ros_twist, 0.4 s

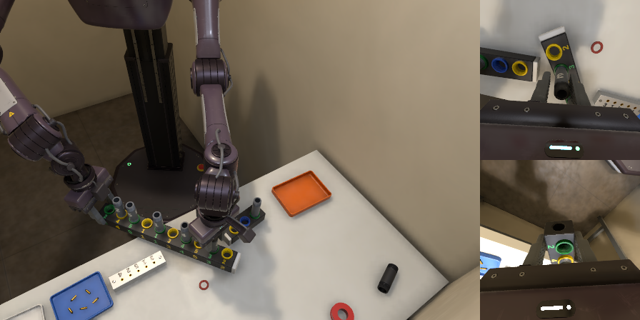R 550 -1 31, 8 23 -97, -94 34 0, 45. L 644 287 76, 0 0 -100, 72 -70 0, 30. Camera 1006 301 820, -64 5 -77, -1 100 7

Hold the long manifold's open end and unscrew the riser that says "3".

right_twist: {linear: {x: 0.000, y: 0.000, z: 0.000}, angular: {x: 0.00, y: 0.00, z: 0.00}}
right_gripper: {position: 0.035}
left_twist: {linear: {x: 0.000, y: -0.001, z: 0.000}, angular: {x: 0.02, y: -0.01, z: 0.08}}
left_gripper: {position: 0.000}
